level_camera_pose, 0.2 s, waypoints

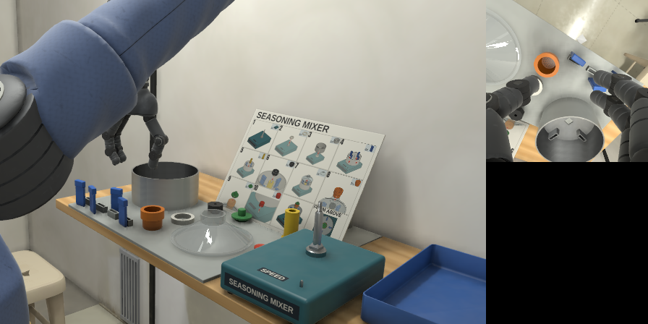R -253 336 1294, -2 100 0, -95 -2 32, 72, tips 0 -50 177, 15 45 178, -15 45 178. Base. Camera 523, 1 25 97, 100 -5 0
R437584573498600500405498532072t500500500i500500500m500500500 B500500500

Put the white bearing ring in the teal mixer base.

R450591578499600500405499531069t500501500i500502500m500502500
